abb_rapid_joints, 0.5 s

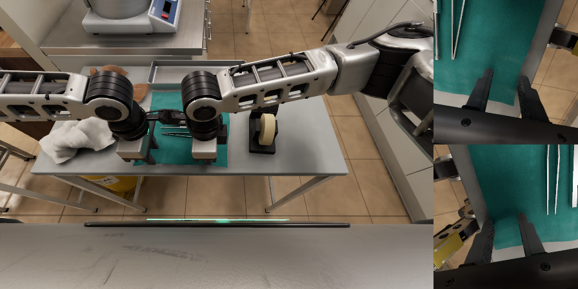R joints 75 11 -99 109 72 -84 10, 303 25 827, 0 0 -100, 100 0 0, 33. L joints 74 52 -99 130 68 -80 -9, 304 168 827, 0 0 -100, -100 0 0, 35. Torso joints 398. Base. Head 0 62. Camera 104 0 1252, 47 0 -88, 0 -100 0
T_ROB_R: MoveAbsJ [75.2,11.2,-99.0,109.3,72.1,-83.8,10.2], vmax, fine, tool0;
T_ROB_R: g_MoveTo 33.1;
T_ROB_L: MoveAbsJ [73.7,51.6,-99.1,129.9,67.8,-80.2,-9.2], vmax, fine, tool0;
T_ROB_L: g_MoveTo 34.8;
Set_torso [398.0];
Set_base [0.0,0.0,0.0];
Set_head [0.1,62.0];

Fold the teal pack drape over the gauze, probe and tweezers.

T_ROB_R: MoveAbsJ [73.7,10.8,-100.3,107.8,70.4,-82.5,9.8], vmax, fine, tool0;
T_ROB_L: MoveAbsJ [72.2,51.4,-99.8,127.9,66.3,-78.3,-10.5], vmax, fine, tool0;
Set_base [-0.1,0.0,0.0];
Set_head [0.3,61.9];
